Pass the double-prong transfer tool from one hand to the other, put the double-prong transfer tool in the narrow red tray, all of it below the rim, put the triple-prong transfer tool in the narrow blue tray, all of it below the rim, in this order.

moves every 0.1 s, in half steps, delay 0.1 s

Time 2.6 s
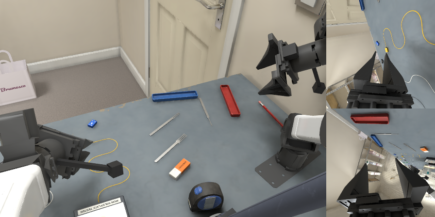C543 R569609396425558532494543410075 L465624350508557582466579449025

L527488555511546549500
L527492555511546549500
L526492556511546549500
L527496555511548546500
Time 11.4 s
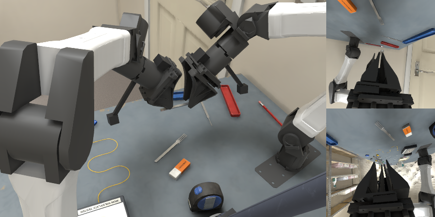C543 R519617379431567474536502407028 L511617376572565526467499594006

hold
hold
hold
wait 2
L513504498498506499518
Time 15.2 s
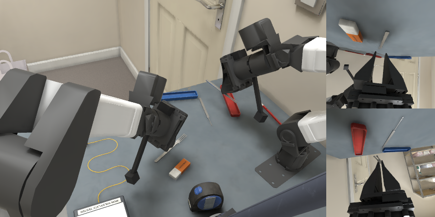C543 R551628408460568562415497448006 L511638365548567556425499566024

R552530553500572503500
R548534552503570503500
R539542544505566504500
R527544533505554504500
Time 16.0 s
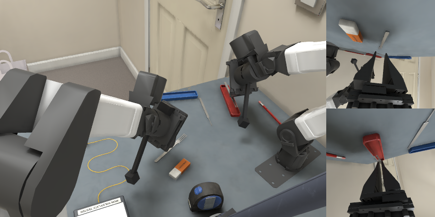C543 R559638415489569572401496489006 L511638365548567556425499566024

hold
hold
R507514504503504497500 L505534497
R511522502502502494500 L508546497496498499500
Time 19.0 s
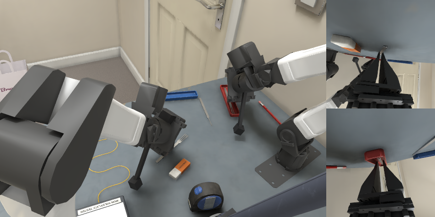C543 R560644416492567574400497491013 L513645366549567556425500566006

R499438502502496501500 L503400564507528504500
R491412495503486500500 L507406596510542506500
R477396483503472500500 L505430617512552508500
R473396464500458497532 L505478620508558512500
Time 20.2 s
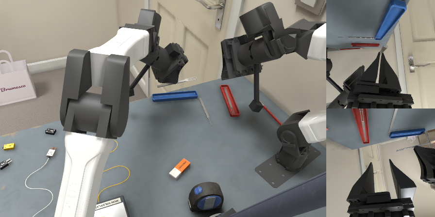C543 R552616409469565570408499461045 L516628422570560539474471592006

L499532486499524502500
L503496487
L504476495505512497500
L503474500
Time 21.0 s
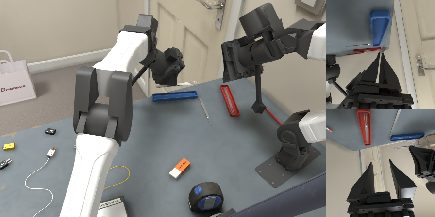C543 R553617408470566569408500460045 L516633422572562531485470594006

L494520500501502498500
L494552498496502499500
L493552502496502499500
L495538506
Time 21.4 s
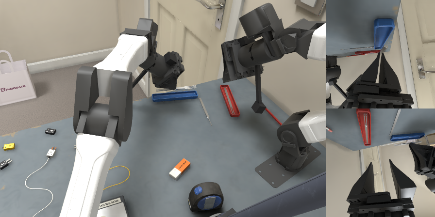C543 R553617408470566569408500460045 L516637421572563529485473595006

L498510511507502498500
L500492513511502496500
L501494511
L500498506
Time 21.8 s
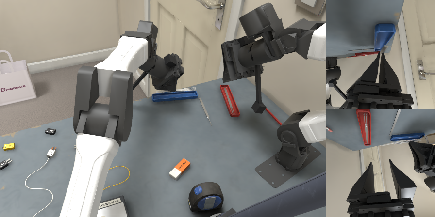C543 R553617408470566569408500460045 L516639421572563529485473595006

L501492508
L501488511
hold
L502470513
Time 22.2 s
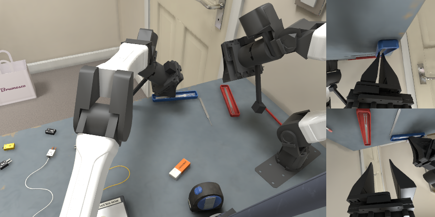C543 R553617408470566569408500460045 L516643421572563529485474595006

L501472508510502498500
L500472506
hold
L500472506507502498510
L500472506507502498507
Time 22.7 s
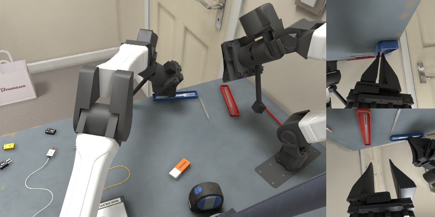C543 R553617408470566569408500460045 L516643421572563530485473595008

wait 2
L500470503
L500454500
L498434496507500498500
L495416490506496500500
L487398484503488500500
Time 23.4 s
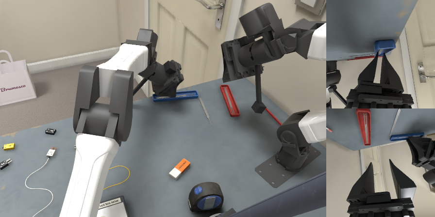C543 R553617408470566569408500460045 L516643421572563530485472595013

L465384464501474498500
L439384439494460498500
L419400423491448495500
L406414428492438493500
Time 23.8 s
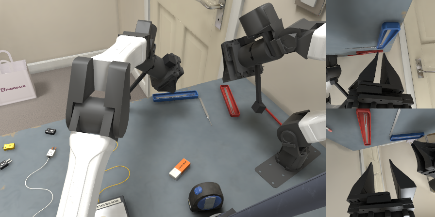C543 R553617408470566569408500460045 L513632414570564532478476595013

L401430437494434492500
L405446439495432490532
L410454436495432490500
L415458430493432489500
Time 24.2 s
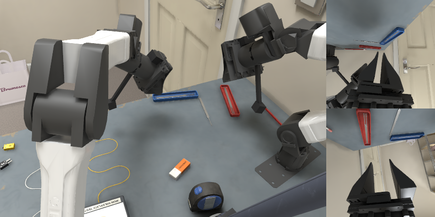C543 R553617408470566569408500460045 L501625400562565545454484587032

L415454430495432488500
L414450429495434488500
L415458421493436489500
L418468417488442490500
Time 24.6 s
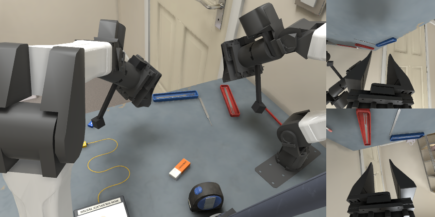C543 R553617408470566569408500460045 L490622388551566555431492572045

L427478422487450491500
L437484433488458492500
L452494448
L467500461490478497500
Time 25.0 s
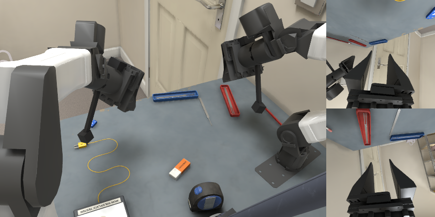C543 R553617408470566569408500460045 L481618378542566563418497557045

L481504473
hold
hold
hold
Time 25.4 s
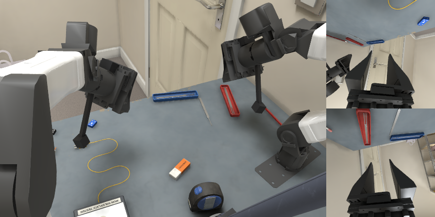C543 R553617408470566569408500460045 L479617376540566564415499553045

hold
hold
hold
hold
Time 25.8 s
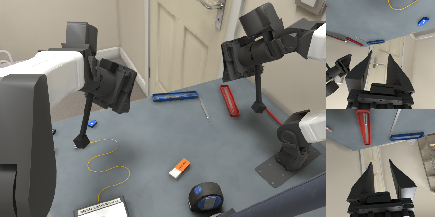C543 R553617408470566569408500460045 L479617376540566563415500553045

hold
hold
hold
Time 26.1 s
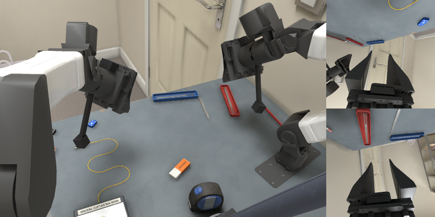C543 R553617408470566569408500460045 L479617376540566563415500553045

hold
hold
hold
hold
hold
hold
hold
hold
hold
hold
hold
hold
hold
hold
hold
R495488493
done
